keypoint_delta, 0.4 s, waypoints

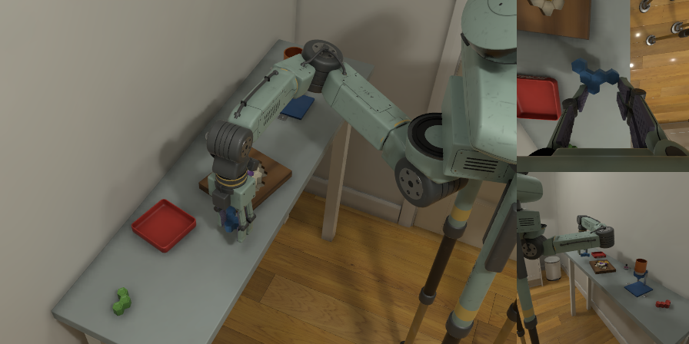R -52 1016 836, 0 100 0, 83 0 -56, 48. Base. Camera 1091, 0 71 70, 100 0 0

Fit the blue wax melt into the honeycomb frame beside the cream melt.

R508481550529500517469501484 B500500500
